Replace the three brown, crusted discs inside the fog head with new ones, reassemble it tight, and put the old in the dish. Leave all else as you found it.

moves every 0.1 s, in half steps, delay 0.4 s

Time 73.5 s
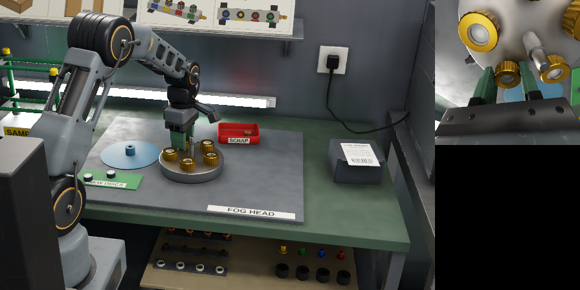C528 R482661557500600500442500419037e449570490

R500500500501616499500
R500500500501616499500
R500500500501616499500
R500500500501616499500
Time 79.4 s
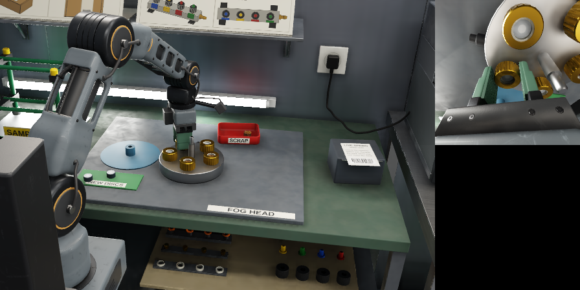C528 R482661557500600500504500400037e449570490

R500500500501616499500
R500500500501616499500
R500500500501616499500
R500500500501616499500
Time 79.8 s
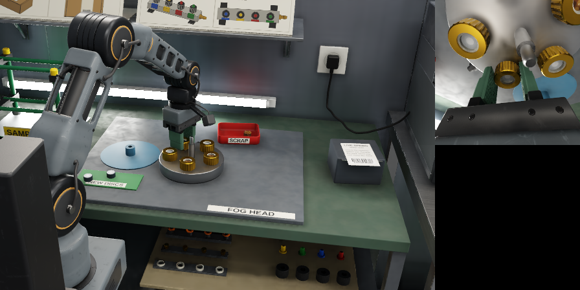C528 R482661557500600500426500433037e449570490

R500500500501616499500
R500500500501616499500
R500500500501616499500
R500500500500616500500
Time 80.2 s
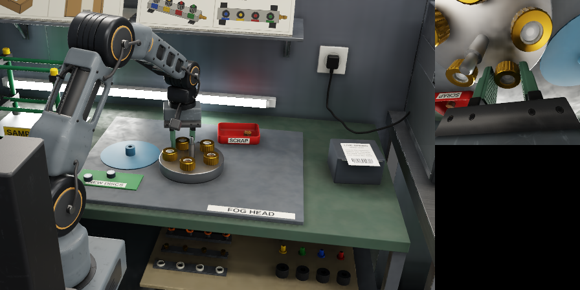C528 R482661557500600500401500514037e449570490

R500500500500616500500
R500500500500616500500
R500500500500616500500
R500500500500616500500
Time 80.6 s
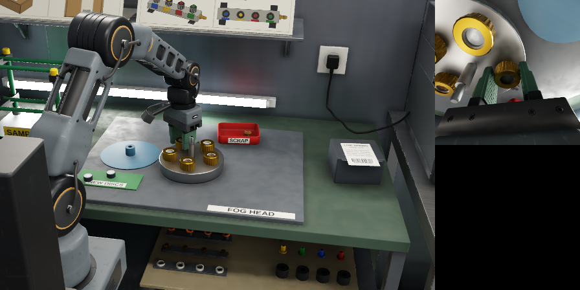C528 R483661557500600500448500585037e449570490

R500500500501616499500
R500500500501616499500
R500500500503616500500
R500500500503616500500
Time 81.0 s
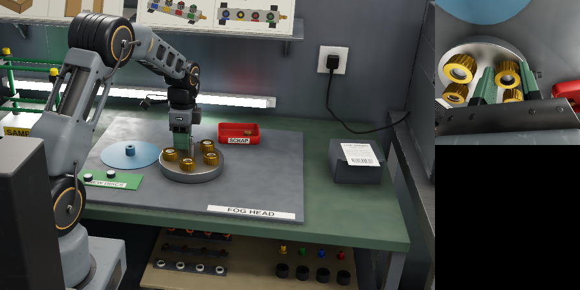C528 R483661557500600500532500595037e449570490

R500500500501616499500
R500500500501608499510
R500500500501572499506
R500500500500526500500
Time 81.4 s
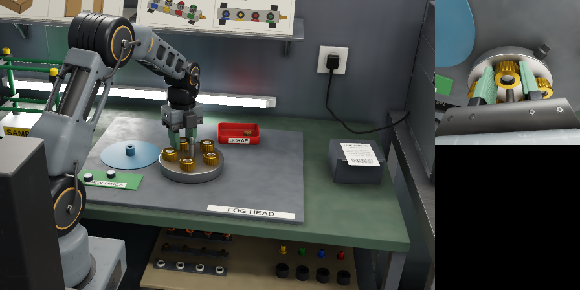C528 R482661557500600500594500535037e449570490

R500500500500462500500
R500500500500410500500
R500500500500388500500
R500500500500384500500
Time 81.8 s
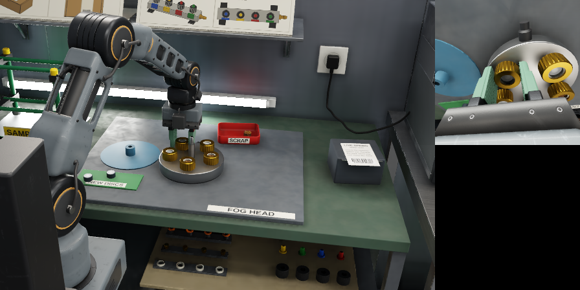C528 R482661557500600500599500483037e449570490

R500500500500384500500
R500500500500384500500
R500500500500384500500
R500500500500384500500
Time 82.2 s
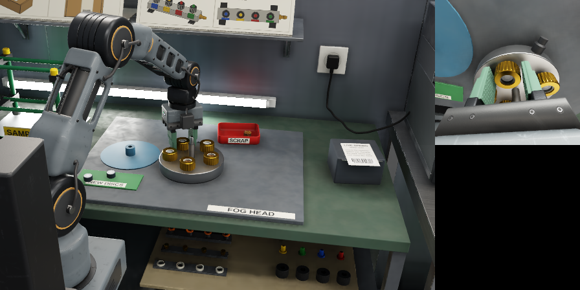C528 R482661557500600500583500556043e449570490

R500500500500382500500
R500500500500382500500
R500500500500384500500
R500500500500384500500
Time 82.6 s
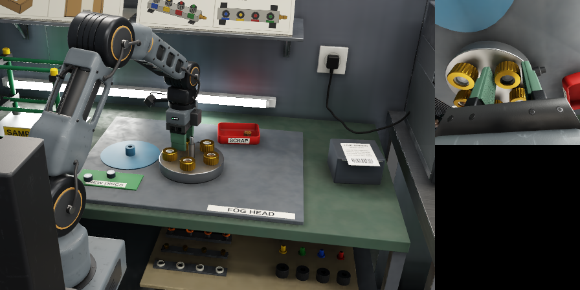C528 R482661557500600500510500600043e449570490

R500500500500384500500
R500500500499390499483
R500500500499428499500
R500500500500468500500
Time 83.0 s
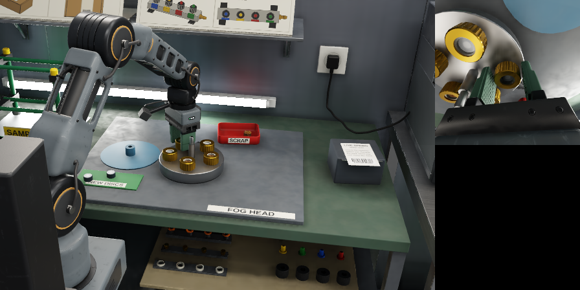C528 R482661557500600500429500570043e449570490

hold
R500498500500498500500
hold
hold
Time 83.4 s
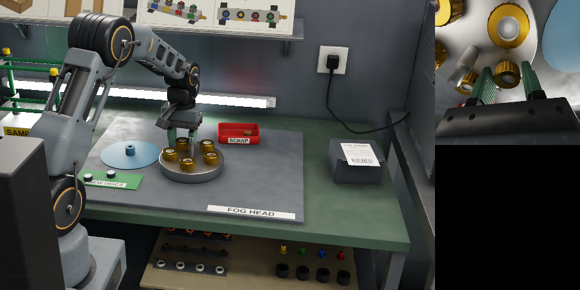C528 R482661557500600500402500522037e449570490

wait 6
R500498500500540500500
R500498500500582500500
R500498500500598500500
R500498500501600499500
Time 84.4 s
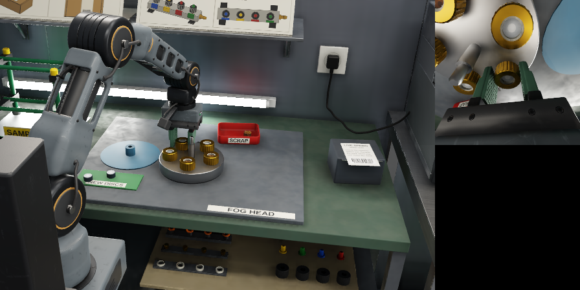C528 R482661557500600500402500521037e449570490

R500498500501600499500
R500498500500598500500
R500498500501598501500
R500498500501594501500
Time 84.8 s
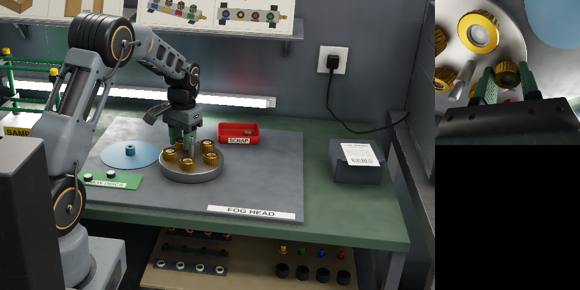C528 R482661557500600500437500578037e449570490

R500498500500568500500
R500498500501542499500
R500498500501528499500
R500496500501526501500
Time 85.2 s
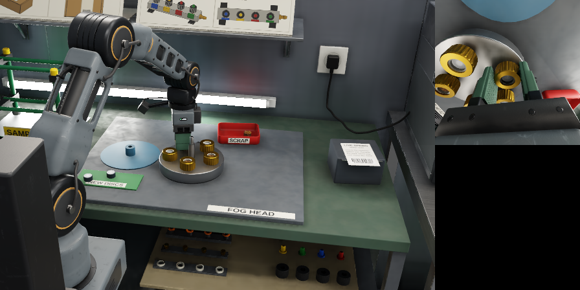C528 R482661557500600499505501600037e449570490

R500496500501526501500
R500496500501526499500
R500496500501526499500
R500498500500526500500
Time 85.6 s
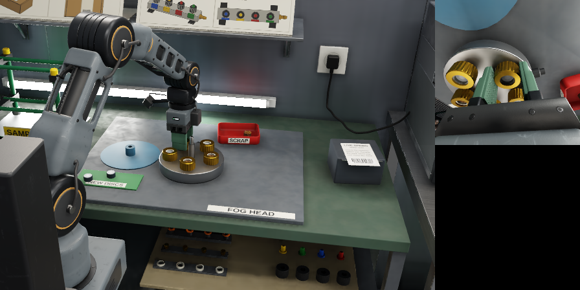C528 R482661557500600500532500595037e449570490

R500498500500528500500
R500498500500528500500
R500498500500528500500
R500498500500528500500
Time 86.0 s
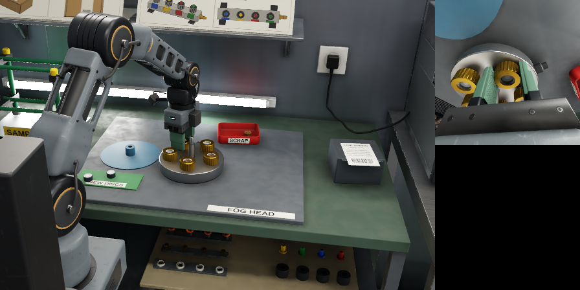C528 R482661557500600500549500587036e449570490

R500500500500492500500
hold
hold
hold
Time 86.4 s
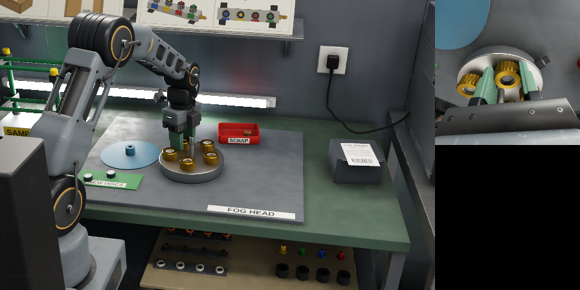C528 R482661557500600500564500577036e449570490

hold
R500500500500496500511
hold
hold
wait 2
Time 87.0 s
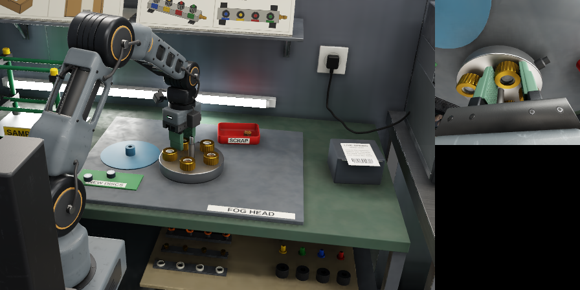C528 R482661557500600500560500580036e449570490

hold
R500494500
R500480500
R501458499500502500500
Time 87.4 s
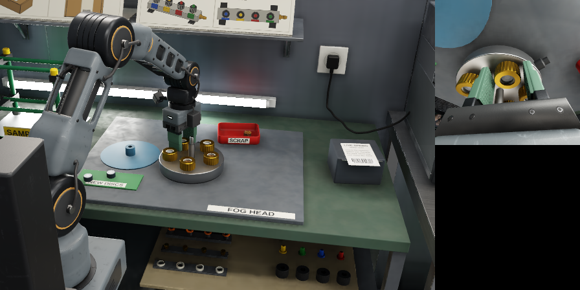C528 R482661557500600500559500581047e449570490

R503430500500504500500
R516420500500518500500
R540434500500550500500
R562460493500580500500
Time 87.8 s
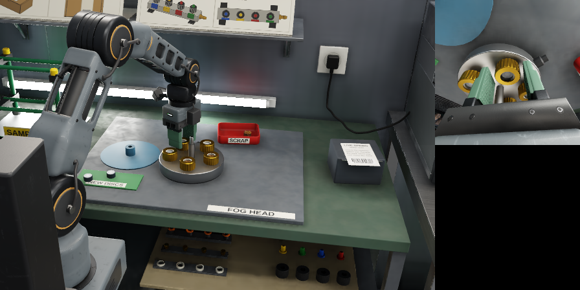C528 R483657557500600500559500581047e448569489

R575492476500598500500
R571520453500606500500
R548546430501610499500
R524554425501600499500
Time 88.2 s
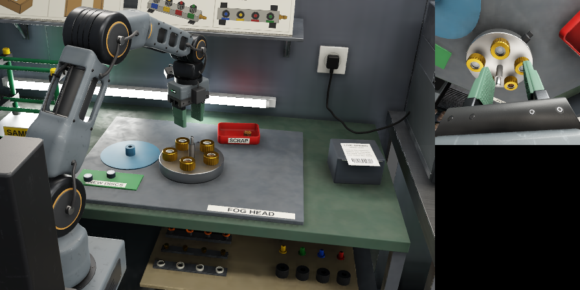C528 R490643556500600500583500556047e450568486

R506544439500576500500
R499528462500548500500
R496512483500522500500
R498502496
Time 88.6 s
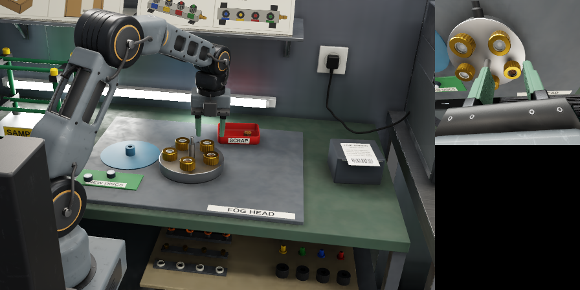C528 R502651543500600500598500479047e454567481

hold
hold
hold
hold
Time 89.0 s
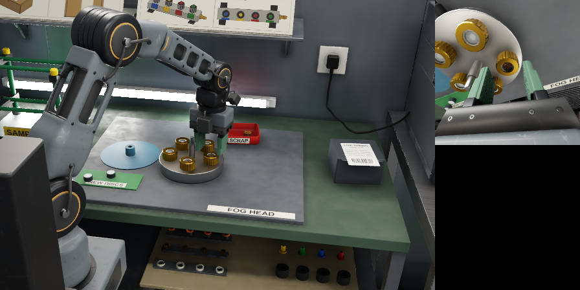C528 R501654538500600500591500458047e454565479

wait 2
R500512503
R500522503
R501526501
R500524500
R500520500
R500512500
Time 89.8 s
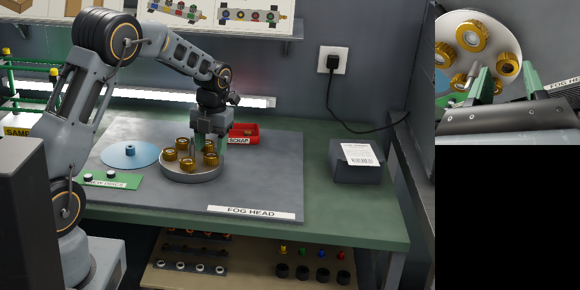C528 R501656538500600500591500459047e454566480

hold
hold
R500500500500500500479
hold
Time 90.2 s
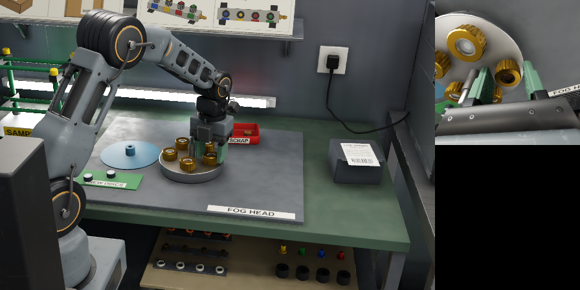C528 R501661538500600500591500459047e455567482

hold
hold
hold
hold
hold
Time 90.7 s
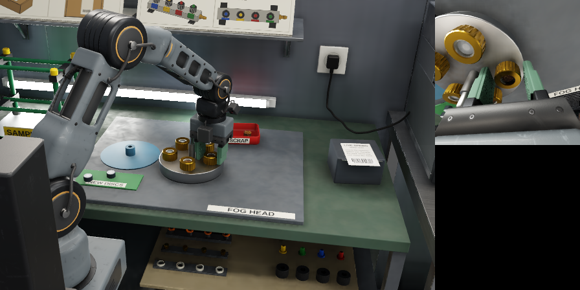C528 R501661538500600500591500459041e455567482

hold
R500500500500484500500
R500500500500462500500
R500500500500428500500
R500500500500400500500
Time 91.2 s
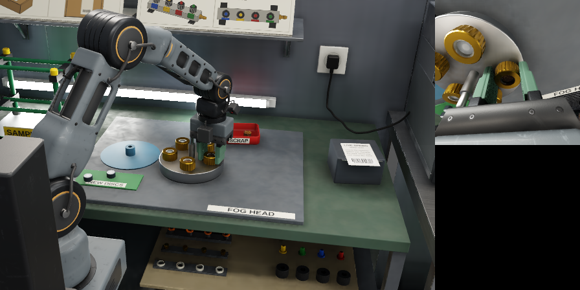C528 R502661538500600500591500459036e455567482

R500500500500388500500
R500500500500386500500
R500500500500388500500
R500500500499386499500
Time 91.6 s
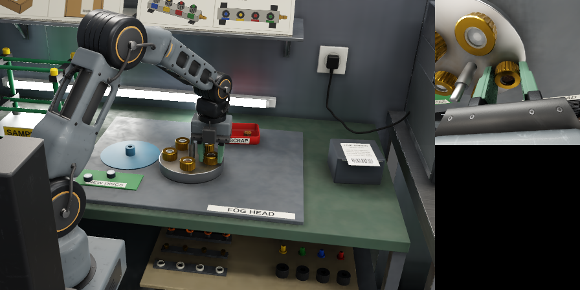C528 R501661538500600500600500507036e455567482

R501500501499386499500
R501500501500388500500
R501500501500388500500
R501500501500386500500
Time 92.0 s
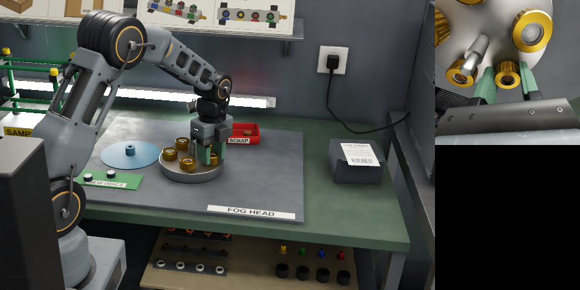C528 R501661538500600500560500580036e455567482

R501500501500388500500
R501500501501386499500
R501500501501386499500
R501500501499388499500
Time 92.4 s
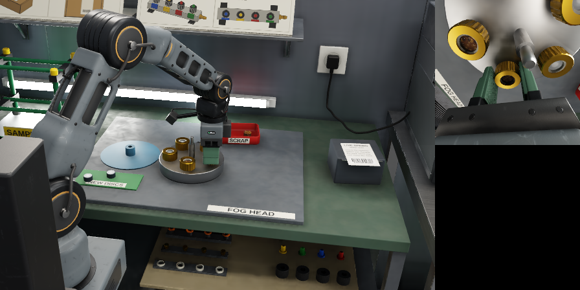C528 R501661538500600500479500598036e455567482

R501500501499388499500
R500500503501388499500
R500500503501386499500
R500500503499388499500
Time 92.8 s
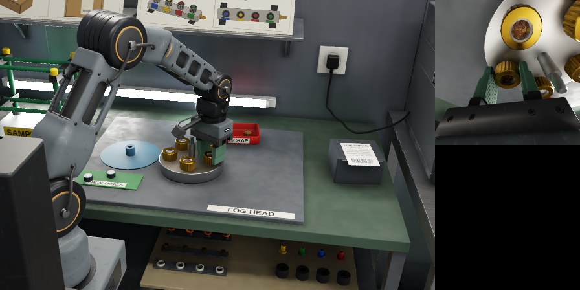C528 R501661538500600500412500548036e455567482

R500500503500388497500
R500500503501388499500
R500500503501386499500
R500500503501386499500
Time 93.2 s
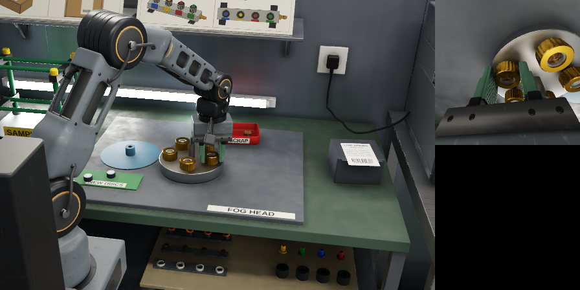C528 R502661538500600500406499465036e456567482

R499500501501386499500
R499500501501388499500
R499500501500388500500
R499500501500394500510
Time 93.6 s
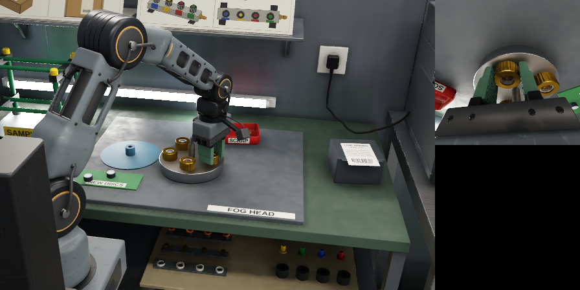C528 R502661538500600500465500406036e456567482

R499500501501428499507
R500500500501474499500
R500500500500538500500
R500500500500590500500
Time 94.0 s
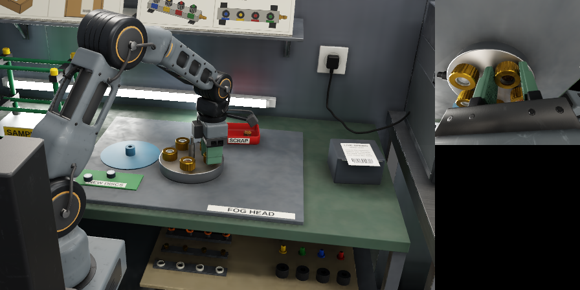C528 R502661538500600500545500411036e455567482

R500500500500612500500
R500500500501616501500
R500500500501616501500
R500500500500614500500
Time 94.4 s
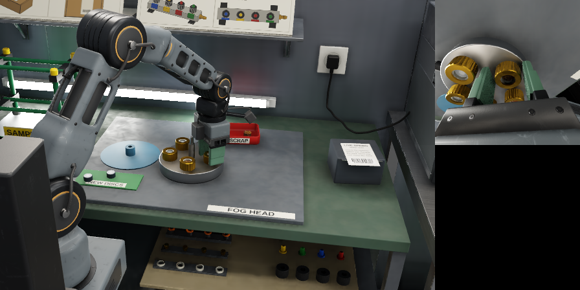C528 R501661538500600500526500403043e455567482

R500500500500616500500
R500500500500616500500
R500500500500616500500
R500500500500616500500
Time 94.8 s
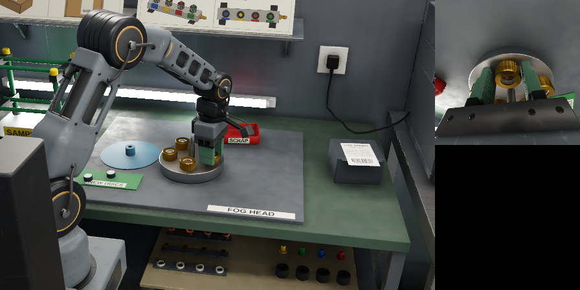C528 R501661538500600500443500418043e455567482

R500500500501614501500
R500500500501616501500
R500500500500616500500
R500500500500616500500
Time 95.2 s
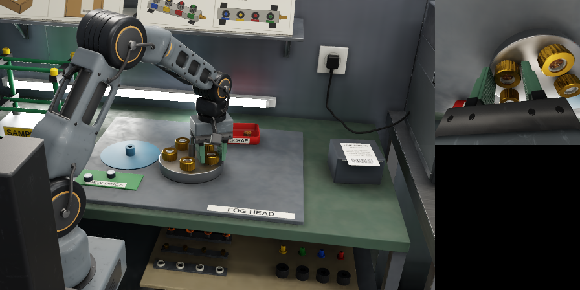C528 R501661538500600500400500492043e455567482

R500500500500616500500
R500500500500616500500
R500500500501616501500
R500500500501616501500
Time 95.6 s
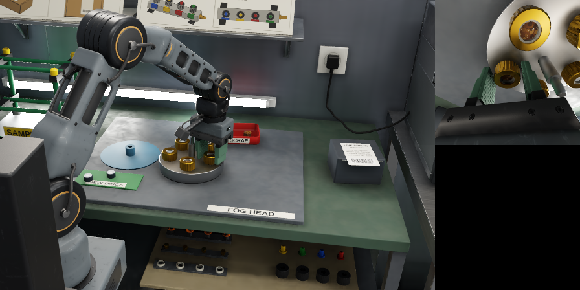C528 R501661538500600500430500572043e455567482

R500498500500616500500
R500500500500616500500
R500500500500616500500
R500500500500616500500
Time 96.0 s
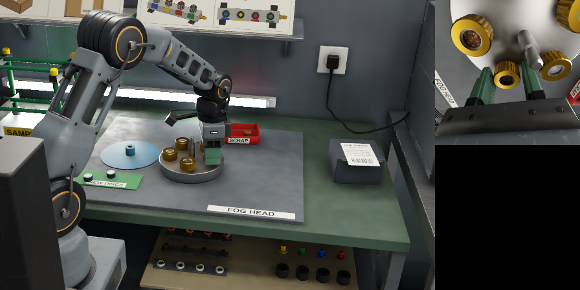C528 R502661538500600500510500599043e455567482

R500500500500616500500
R500500500500616500500
R500500500501616499500
R500500500501608499483
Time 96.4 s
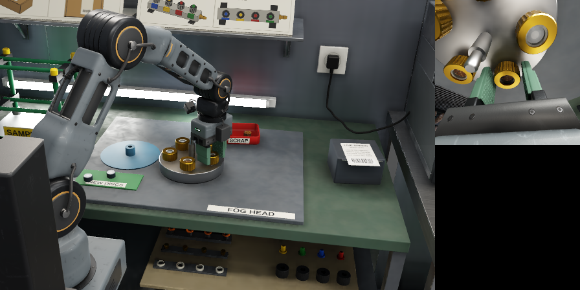C528 R502661538500600500583500556043e455567482

R500500500500572500500
R500500500500532500500
R500500500500510500500
hold
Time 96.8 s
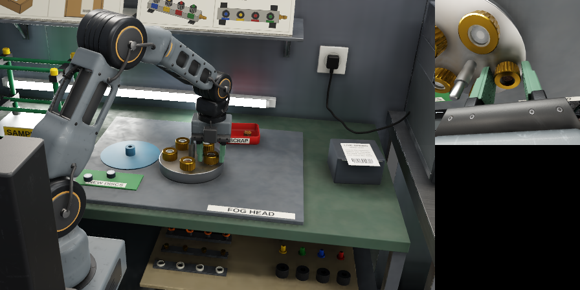C528 R502661538500600500596500473043e455567482

hold
hold
hold
R500500500500452500500
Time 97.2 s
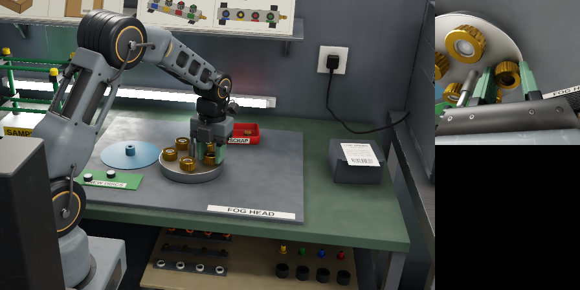C528 R502661538500600500591500459037e455567482

R500500500500402500500
R500500500500386500500
R500500500500384500500
R500500500500384500500
R500500500499384499500
R500500500499384499500
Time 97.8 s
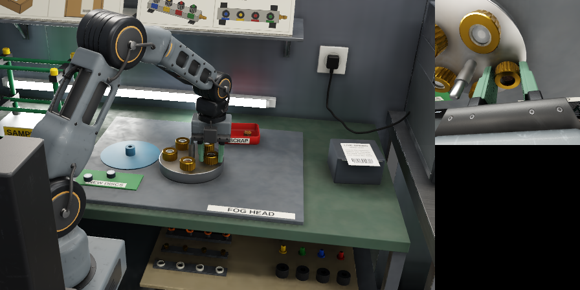C528 R501661538500600500599500515037e455567482

R501500501500384500500
R501500501500384500500
R501500501499384499500
R501500501499384499500
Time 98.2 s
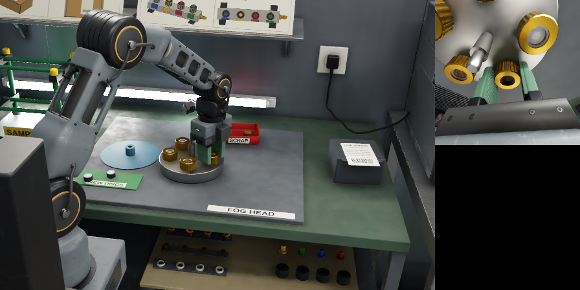C528 R501661538500600500551500586037e455567481

R501500501499384499500
R501500501499384499500
R501500501499384499500
R501500501499386499500
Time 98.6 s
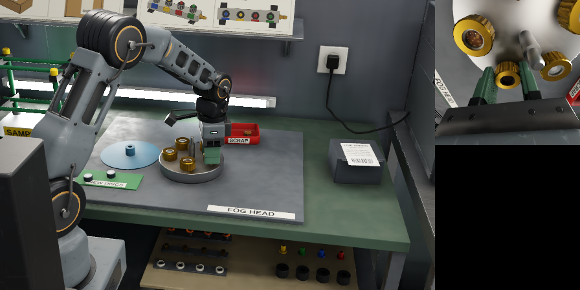C528 R501661538500600500466500594037e455567481

R501500501499384499500
R500500503500382497500
R500500503500384497500
R500500503500384497500
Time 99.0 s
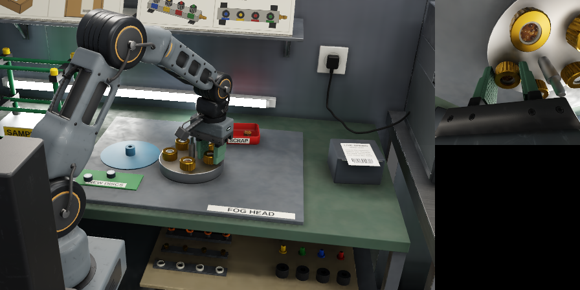C528 R501661538499600500406499535037e455567481

R500500503501384499500
R500498503500384500500
R500498503501384499500
R499498501501386499500
